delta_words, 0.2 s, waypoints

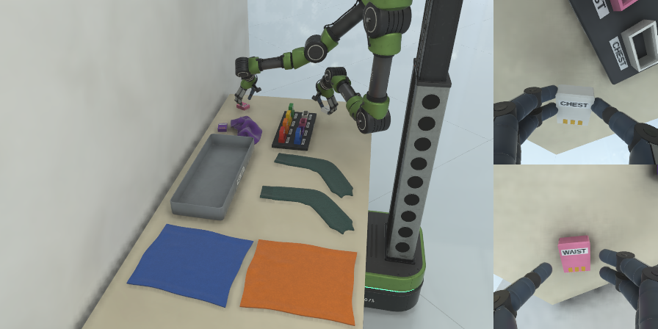R -51 1030 2143, -22 95 21, -69 0 -73, 56, tips 0 -37 146, 12 36 146, -12 36 146. L 336 1008 1973, 14 96 23, -63 -9 77, 37, tips 0 26 145, 12 -28 146, -12 -28 146. Base. Camera 1080, -2 55 83, 100 4 0

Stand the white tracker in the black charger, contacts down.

R right 0 L left 10 up 17 away 4 tipaway 1 cw 3 tipleft 10 close 15t500484495i500514497m500514497 B500500500
